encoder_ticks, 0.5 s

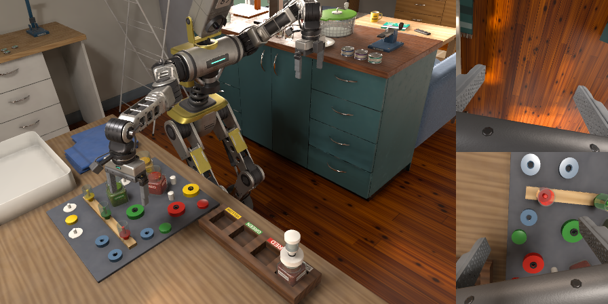R joints 102 25 93 36 74 89 8, 454 -635 193, -1 -11 -99, -94 -34 5, 110. L joints 128 26 -109 77 -57 98 -133, 475 141 331, 0 0 -100, 0 100 0, 110. Torso joints 331. Base. Camera 1327 -933 894, -66 51 -56, 65 76 -8
3204,2336,3101,2463,2890,3057,2139,110,3509,2348,810,2924,1400,3160,537,110,331,0,0,2048

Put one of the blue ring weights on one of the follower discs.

3215,2338,3125,2468,2900,3104,2147,110,3509,2349,810,2924,1400,3160,537,110,331,0,0,2048
